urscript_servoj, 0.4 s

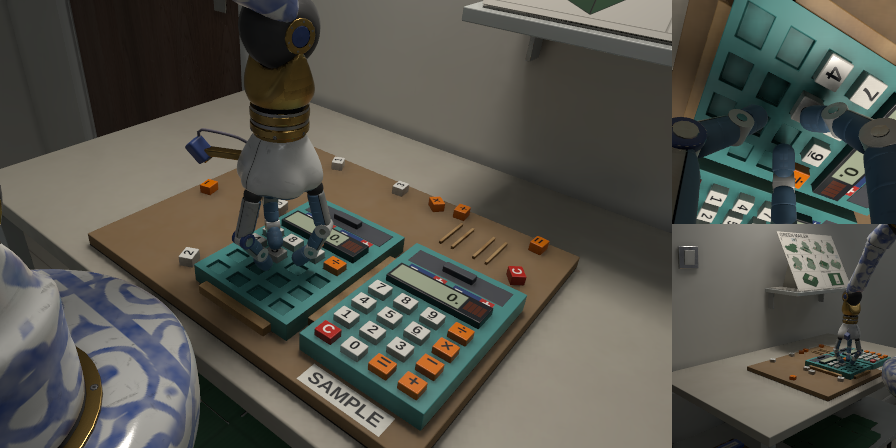R joints -31 25 -26 131 24 29 -12, 396 45 867, 0 1 -100, 100 -4 -1, 28, tips 0 -22 147, 19 11 145, -19 11 147. Torso joints 534. Base. Camera 17 -328 1252, 66 51 -55, 64 -77 5
servoj([-0.5387, 0.4315, -0.4614, 2.2875, 0.4125, 0.5030, -0.2152])
rq_move(204)
set_thumb([0.000, -0.022, 0.147])
set_index([0.019, 0.011, 0.145])
set_middle([-0.019, 0.011, 0.147])
set_torso([0.534])
set_base([0.000, 0.000, 0.0000])

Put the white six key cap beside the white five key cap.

servoj([-0.5775, 0.3941, -0.4995, 2.2789, 0.3643, 0.5508, -0.1681])
rq_move(203)
set_index([0.020, 0.012, 0.146])
set_base([0.000, 0.000, -0.0002])
